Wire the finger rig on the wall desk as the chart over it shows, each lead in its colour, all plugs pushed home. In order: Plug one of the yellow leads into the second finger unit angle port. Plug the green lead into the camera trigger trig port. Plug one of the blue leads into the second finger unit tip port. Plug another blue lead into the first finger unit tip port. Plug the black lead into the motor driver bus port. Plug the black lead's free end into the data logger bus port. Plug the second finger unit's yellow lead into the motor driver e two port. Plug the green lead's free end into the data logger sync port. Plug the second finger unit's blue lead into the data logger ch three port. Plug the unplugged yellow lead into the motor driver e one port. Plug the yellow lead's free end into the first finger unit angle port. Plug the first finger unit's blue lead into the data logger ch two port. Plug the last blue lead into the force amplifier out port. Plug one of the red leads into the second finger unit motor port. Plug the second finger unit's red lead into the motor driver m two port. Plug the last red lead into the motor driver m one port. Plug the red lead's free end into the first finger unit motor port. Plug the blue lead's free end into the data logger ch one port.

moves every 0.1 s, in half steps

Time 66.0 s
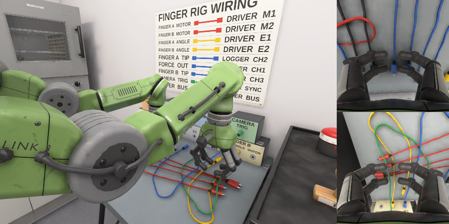C518 R535576349500600500424500565020t518482630i518518630m482518630r482482630e480529297 L489590406495600504423494564021t518518631i518482631m482482631r482518631e425530365

L514518486491498489500
L511508488
hold
hold
Lm500497502
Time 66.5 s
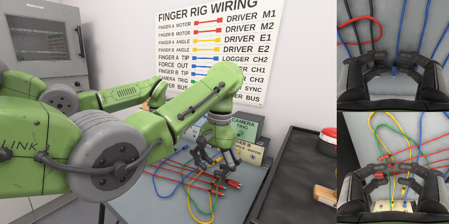C518 R535576349500600500424500565020t518482630i518518630m482518630r482482630e480529297 L491591404500600500423500564021t518518631i518482631m482484629r482518631e424532365

hold
Lm500496503
hold
L496506498498500501500m500495503
L496508498t500497500i500503500m500500502r500497500
L496508498t500494500i500505500m500503501r500495500
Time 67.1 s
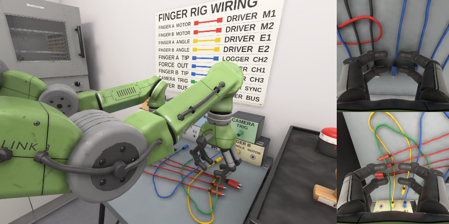C518 R535576349500600500424500565020t518482630i518518630m482518630r482482630e480529297 L491591404501600500423501563018t518517631i518483631m482484630r482517631e424532365

L496508498i500505500m500504501r500495500
Lt500496500i500505500m500504501r500495500
Lt500497500i500505500m500504501r500495500
Lt500497500i500505500m500504501r500495500
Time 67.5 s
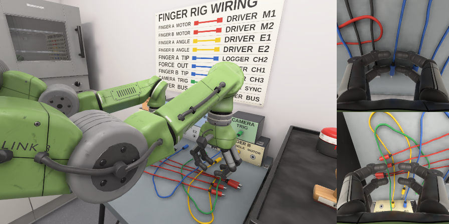C518 R535576349500600500424500565020t518482630i518518630m482518630r482482630e480529297 L491591404501600500423501564008t518512631i518488631m482488630r482512631e424532365

Lt500496500i500505500m500499501r500500499
Lt500496500i500505500r500501499
Lt500496500i500505500
Lt500496500i500505500
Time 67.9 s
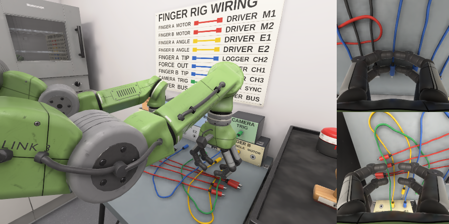C518 R535576349500600500424500565020t518482630i518518630m482518630r482482630e480529297 L491591404501600500423501564000t518508631i518494631m482487630r482513631e424532365

Lt500495499i500506499
Lt500495499i500506499
Lt500496496i500507495m500505498r500494497
Lt500489491i500518487m500515492r500484491
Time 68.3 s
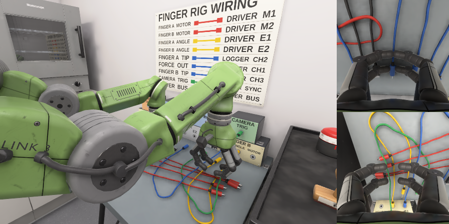C518 R535576349500600500424500565020t518482630i518518630m482518630r482482630e480529297 L491591404501600500423501563000t518507633i518494633m482487630r482513630e424532365

Lt500482485i500526478m500524484r500476483
Lt500480483i500528475m500526481r500475481
Lm500525482
L492496494
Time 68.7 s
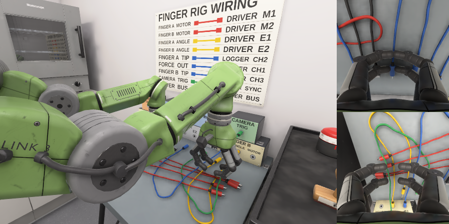C518 R535576349500600500424500565020t518482630i518518630m482518630r482482630e480529297 L491591404501600500423501564000t518507632i518495632m482488629r482511630e424532365

L490478485500506503500
L488480476501510502500t500483486i500524480m500523485r500477485
L488502473501510502500t500493492i500511490m500513493r500488493
L489520478501508502500t500504497i500496497m500501499r500499499
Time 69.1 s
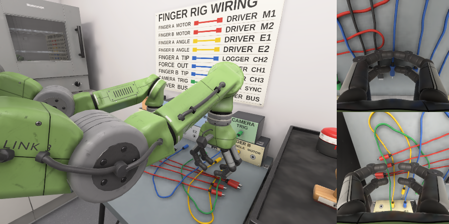C518 R535576349500600500424500565020t518482630i518518630m482518630r482482630e480529297 L489589400500600500426500567000t518507632i518495632m482488630r482511630e422532363

L494516490t500507499i500491499m500497501r500503501
L497508497t500508500i500490500r500504501
L498506501t500505501m500497501
Li500497501
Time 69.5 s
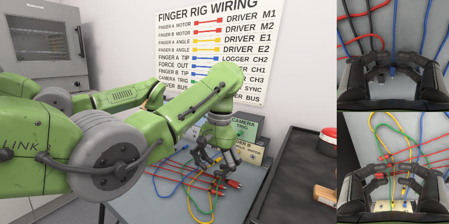C518 R535576349500600500424500565020t518482630i518518630m482518630r482482630e480529297 L489592399499600500427499569013t518515631i518486630m482486631r482515631e421533362

L497502500
Lt500498500i500499501r500499500
Lt500494500i500504500m500505500r500495500
Li500505500
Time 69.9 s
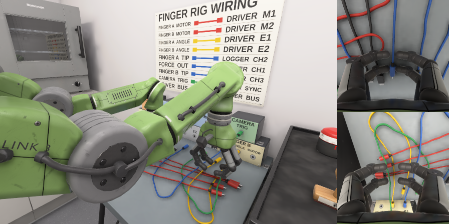C518 R535576349500600500424500565020t518482630i518518630m482518630r482482630e480529297 L489592399500600500427500569009t518511631i518487631m482486631r482513631e421533362

Lt500495500m500505500r500495500
Lt500496500i500505500m500500499r500500499
Lt500497500i500505500r500500499
Lt500497500i500505500
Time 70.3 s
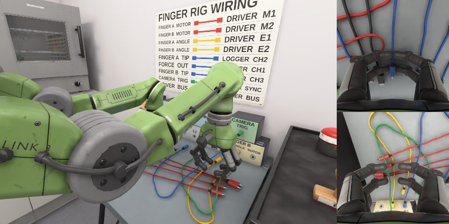C518 R535576349500600500424500565020t518482630i518518630m482518630r482482630e480529297 L489592399500600500427500569000t518507631i518491631m482487631r482513631e421533362

Lt500496500i500505500
Li500506500
Lt500497497i500507496m500506497r500494497
Lt500489492i500517488m500517491r500483490
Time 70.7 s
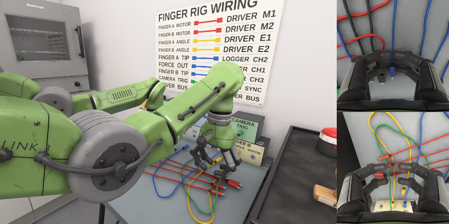C518 R535576349500600500424500565020t518482630i518518630m482518630r482482630e480529297 L489591399499600500427499569000t518507632i518492632m482487630r482512630e421533362

Lt500483486i500526479m500525483r500475482
Lt500481485i500527477m500526481r500474481
Lm500525482
hold
Li500527478
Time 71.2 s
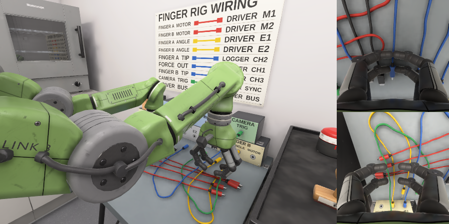C518 R535576349500600500424500565020t518482630i518518630m482518630r482482630e480529297 L489592399499600500427499569000t518507631i518493631m482489629r482511629e421533362

hold
hold
L497490500
L497468500
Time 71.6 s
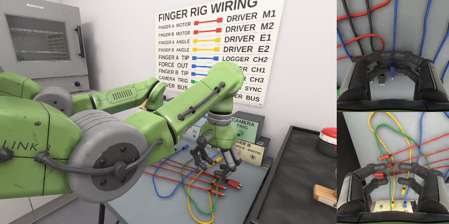C518 R535576349500600500424500565020t518482630i518518630m482518630r482482630e480529297 L489592399499600500427499569000t518507631i518493631m482489629r482511629e421533362

L495450507
L487442519
L472454545500498500500
L457472576
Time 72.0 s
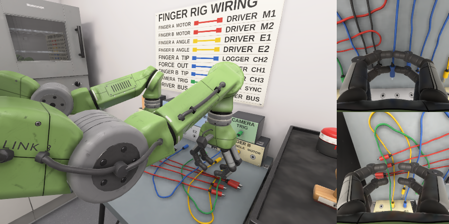C518 R535576349500600500424500565020t518482630i518518630m482518630r482482630e480529297 L486581403500600501427500568000t518506631i518493631m482489629r482511629e421530364

L444488598498496501500
L439494607499496498500
L439502607500496500500
L440508606500496500500
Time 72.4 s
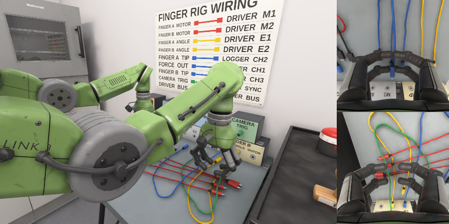C518 R535576349500600500424500565020t518482630i518518630m482518630r482482630e480529297 L475580424500600499425501567000t518506631i518493631m482489629r482511629e418528373

L460516592
L491524576503498500500
L518526558
L529522543
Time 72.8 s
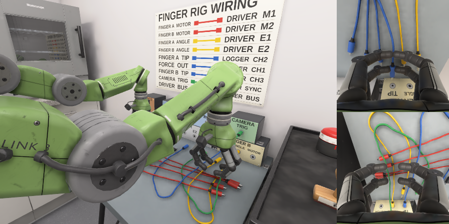C518 R535576349500600500424500565020t518482630i518518630m482518630r482482630e480529297 L471585441500600499424501565000t518506631i518493631m482489629r482511629e421525383

L525512526
L512504511
hold
hold
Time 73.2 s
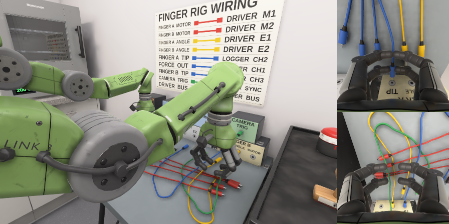C518 R535576349500600500424500565020t518482630i518518630m482518630r482482630e480529297 L474587445500600499424500565000t518506631i518493631m482489629r482511629e424523387

hold
L500498497
hold
L504498502
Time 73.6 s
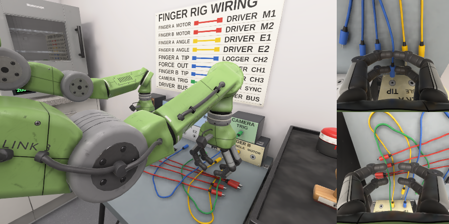C518 R535576349500600500424500565020t518482630i518518630m482518630r482482630e480529297 L474586445500600500424500565000t518506631i518493631m482489629r482511629e424523386

L505498506
L506498508
L506500508
L506502508
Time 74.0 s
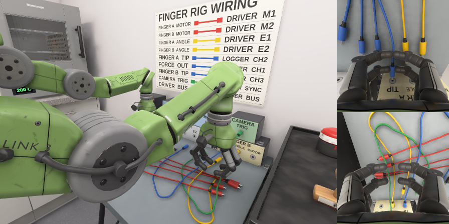C518 R535576349500600500424500565020t518482630i518518630m482518630r482482630e480529297 L476587446500600500424500565000t518506631i518493631m482489629r482511629e425522388

L506500508
L505498506
L505494506
L506492508502500499500
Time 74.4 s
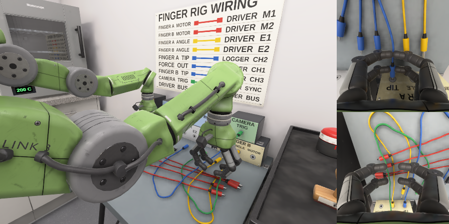C518 R535576349500600500424500565020t518482630i518518630m482518630r482482630e480529297 L477587448500600500424500565000t518506631i518493631m482489629r482511629e427520390

L508492509
L510492512
L509492511
L510490512
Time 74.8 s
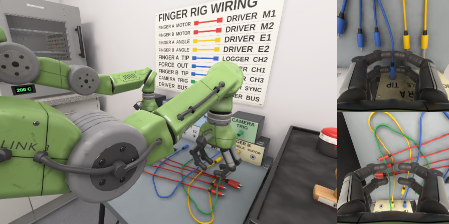C518 R535576349500600500424500565020t518482630i518518630m482518630r482482630e480529297 L478586449500600500424500565000t518506631i518493631m482489629r482511629e428519391

L513490515
L514488517502500499500
hold
hold
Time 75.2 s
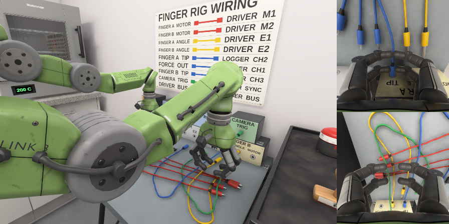C518 R535576349500600500424500565020t518482630i518518630m482518630r482482630e480529297 L479586450500600499424501565000t518506631i518493631m482489629r482511630e429518392

L503490503
L497490497m500524483r500475482
L497490497t500488490i500519485m500518489r500481488
Lt500501496i500503495m500504497r500495496
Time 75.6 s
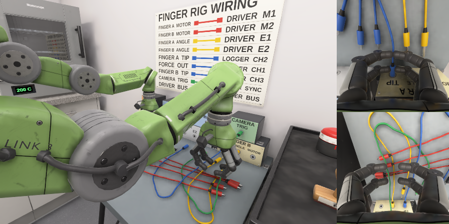C518 R535576349500600500424500565020t518482630i518518630m482518630r482482630e480529297 L479586450500600500424500565000t518507631i518493631m482489629r482511630e428519391

Lt500510499i500491499m500494501r500506500
Lt500512500i500488500m500493501r500507500
Lt500511501i500487501m500492501r500507500
Lt500504501i500494501m500496501r500504501
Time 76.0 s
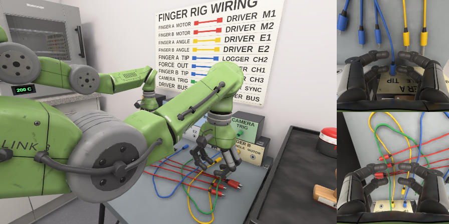C518 R535576349500600500424500565020t518482630i518518630m482518630r482482630e480529297 L479585450501600500424500565019t518518630i518483630m482483630r482517630e428519391

L499500498
hold
Lm500501500r500499500
hold
hold
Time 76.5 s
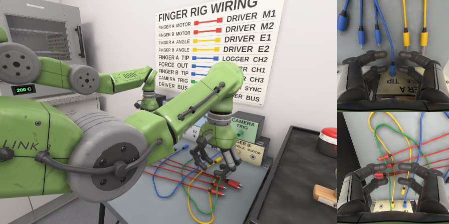C518 R535576349500600500424500565020t518482630i518518630m482518630r482482630e480529297 L479585450500600500424500565021t518518631i518481630m482482631r482518631e428519391

R489480512t500497500i500502500m500502500r500497500 L495480494
R476462531499500498500 L487462490
R457450555497498497500 L463460484
R441450576496498495500 L438470479498500501500
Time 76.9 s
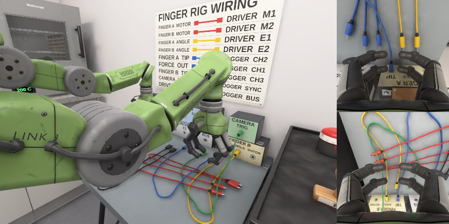C518 R531570355501600499424502565025t518479630i518520630m482520630r482480630e480526300 L476579448501600501424500565021t518518631i518481630m482482631r482518631e425520389

R429460592495498494500 L407484474
R425474598495498494500 L386492474
R424502599496498495500 L373498471
R427526599496498495500 L373496469
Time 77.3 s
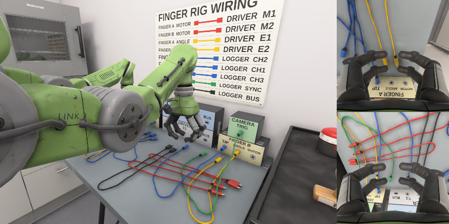C518 R514566377506600494423508563025t518479630i518520631m482520630r482479630e478523311 L452577442501600501424500565021t518518631i518481630m482482631r482518631e411527379

R429544595496498495500 L375496467
R433552591498498494500 L382498469
R439556583499498496500 L403498475
R447556571500498497500 L429498482
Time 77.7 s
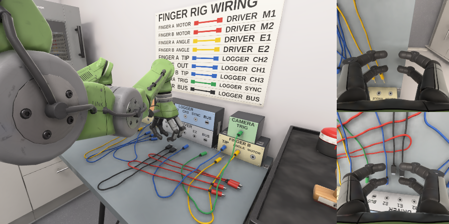C518 R501577395510599490423514562025t518479630i518520631m482520630r482479630e475525326 L430576437501600500424501565021t518518631i518481630m482482631r482518631e399530369

R468556543 L461498488
R487552516 L485500495
R499534498 L499500496500500503500
hold
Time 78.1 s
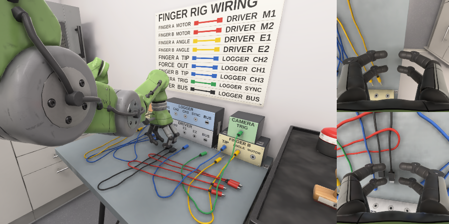C518 R498585399510599491423514562025t518479630i518520631m482520630r482479630e474527330 L427576436500600500424500565021t518518631i518481630m482482631r482518631e397530367

R502502496
R500498497502500499500 L499498498
hold
hold
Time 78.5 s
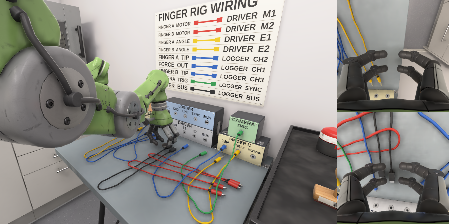C518 R498585399511599491423514562025t518479630i518520631m482520630r482479630e474527330 L427576436500600500424500565021t518518631i518481630m482482631r482518631e397530367

hold
R500500497
L502498496
hold
hold
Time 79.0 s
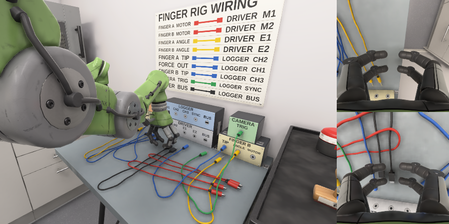C518 R498586399511599491423514562025t518479630i518520631m482520630r482479630e474528330 L427576436500600500424500565021t518518631i518481630m482482631r482518631e397530367

L500498497
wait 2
R503518497500496500500
R502536499501494502500
R493530504506496508500
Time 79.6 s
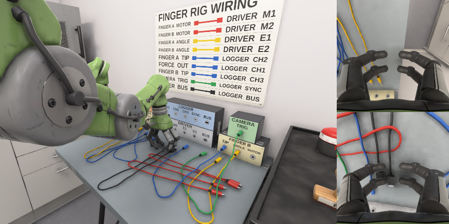C518 R498590400510599492421513560025t518479630i518520631m482520630r482479630e474529330 L427576436500600500424500565021t518518631i518481630m482482631r482518631e397530367

R482510513512500514500
R476502515513500515500
R476502515510500512500
R484502509506500508500
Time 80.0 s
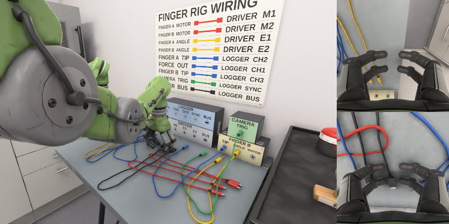C518 R494591403502600498420502560025t518479630i518520631m482520630r482479630e474530329 L427576436500600500424500565021t518518631i518481630m482482631r482518631e397530367

hold
hold
hold
hold
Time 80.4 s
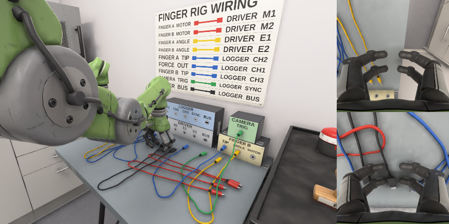C518 R493592404500600500420500560025t518479630i518520631m482520630r482479630e474530329 L427576436500600500424500565021t518518631i518481630m482482631r482518631e397530367

hold
R502498496
hold
hold
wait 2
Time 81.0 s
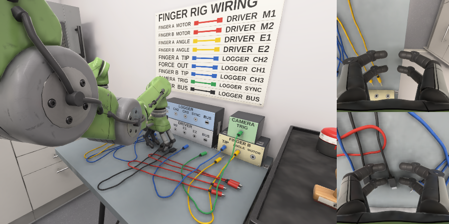C518 R493592403500600500420500560025t518479630i518520631m482520630r482479630e474530328 L427576436500600500424500565021t518518631i518481630m482482631r482518631e397530367

R499500493501482502500
R501502489503468500500t500504500i500497500m500497500r500502500
R501502489502474499500t500506500i500495500m500495500r500505500
R499500493500490500500
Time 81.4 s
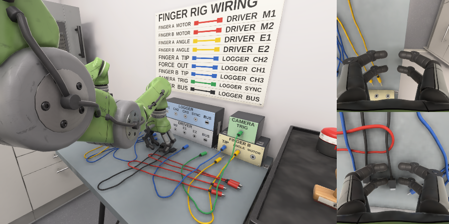C518 R493592402500600501412500547018t518483630i518517630m482517630r482482630e474531327 L427576436500600500424500565021t518518631i518481630m482482631r482518631e397530367

Rt500503500i500495500m500495500r500505500
Rt500502500i500495500m500495500r500505500
Rt500502500i500495500m500498500r500502500
Rt500503500i500495500m500501500r500499500
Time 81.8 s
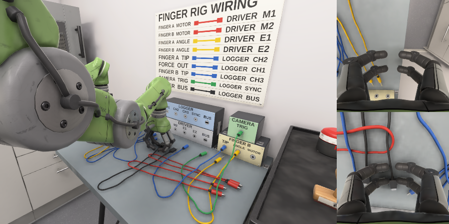C518 R493592402500600500412500547010t518486630i518512630m482514631r482484631e474531327 L427576436500600500424500565021t518518631i518481630m482482631r482518631e397530367

Rt500503500i500495500r500499500
Rt500504500i500495500
Ri500495500
Rt500503500i500495500
Rt500504500i500495500
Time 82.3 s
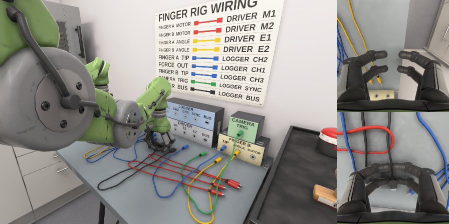C518 R493592402500600500412500547001t518490631i518507631m482516631r482484630e474531327 L427576436500600500424500565021t518518631i518481630m482482631r482518631e397530367

Ri500495500
Rt500499500i500499500
Rt500506495i500489492m500489494r500511494
Rt500513490i500479484m500479487r500521487
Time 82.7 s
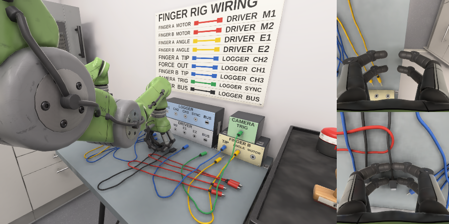C518 R493592402500600500412500547000t518490631i518506631m482516631r482483631e474531327 L427576436500600500424500565021t518518631i518481630m482482631r482518631e397530367

Rt500518486i500474477m500474481r500527481
Rt500517488i500475480m500475483r500526483
hold
hold
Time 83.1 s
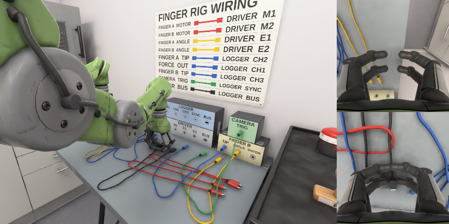C518 R493592402500600500412500547000t518492629i518503629m482513629r482485630e474531327 L427576436500600500424500565021t518518631i518481630m482482631r482518631e397530367

R500478497r500526482
R503456497
R515438493500504500500
R533440483500506500500
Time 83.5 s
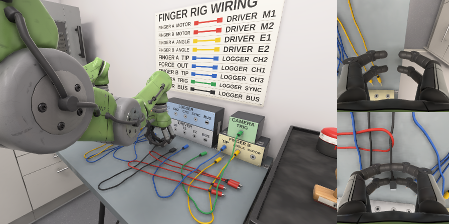C518 R493586402500600501412499548000t518492629i518503629m482514630r482486630e475529327 L427576436500600500424500565021t518518631i518481630m482482631r482518631e397530367

R568456469500512500500
R599480455500518500500
R616496448497522500500
R616504451497522500500
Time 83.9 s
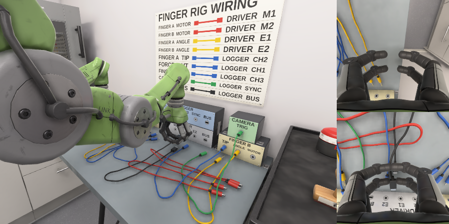C518 R512579394500600501418499558000t518492629i518503629m482514630r482486630e481528324 L427576436500600500424500565021t518518631i518481630m482482631r482518631e397530367

R601518474499518498500
R579530501502512499500
R558526524
R540518532
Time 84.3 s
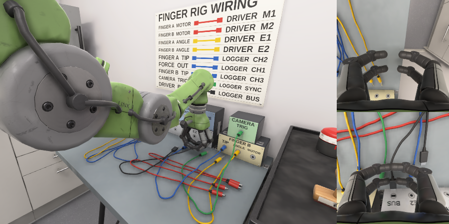C518 R528584392499600500424499565000t518492629i518503629m482514630r482486630e490526327 L427576436500600500424500565021t518518631i518481630m482482631r482518631e397530367

R521506524
hold
R497498500
hold
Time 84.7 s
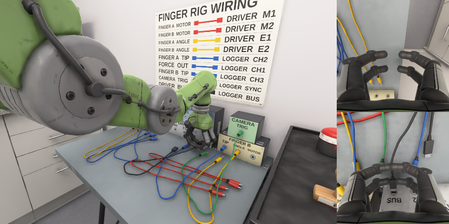C518 R532585396500600500424500565000t518492629i518503629m482514630r482486630e492524330 L427576436500600500424500565021t518518631i518481630m482482631r482518631e397530367

hold
hold
R498500501
R498500501
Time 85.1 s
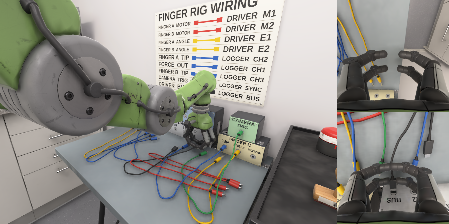C518 R532585396500600501424500565000t518492629i518503629m482514630r482486630e492524330 L427576436500600500424500565021t518518631i518481630m482482631r482518631e397530367

R499500498
hold
hold
hold
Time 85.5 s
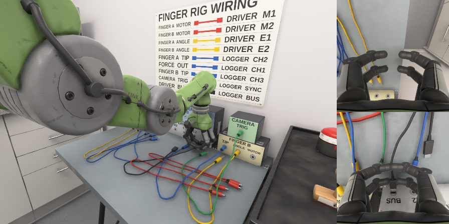C518 R532586396500600501424500565000t518492629i518503629m482514630r482486630e492524330 L427576436500600500424500565021t518518631i518481630m482482631r482518631e397530367

hold
R500498500
R504498502502500496500
R507498505503500495500
